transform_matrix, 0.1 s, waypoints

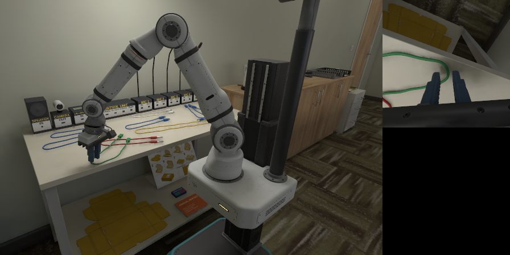R 449 -336 833, 9 -16 -98, 89 46 0, 20. Base. Camera 662 507 1301, -60 -70 -38, -77 63 3
matrix: -0.451 0.889 0.086 0.449 0.873 0.459 -0.163 -0.336 -0.185 0.001 -0.983 0.833; gripper: 0.020
base: 0.000 0.000 0.000

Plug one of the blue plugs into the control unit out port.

matrix: -0.450 0.889 0.085 0.445 0.874 0.458 -0.162 -0.329 -0.183 0.001 -0.983 0.876
base: -0.001 0.000 0.000
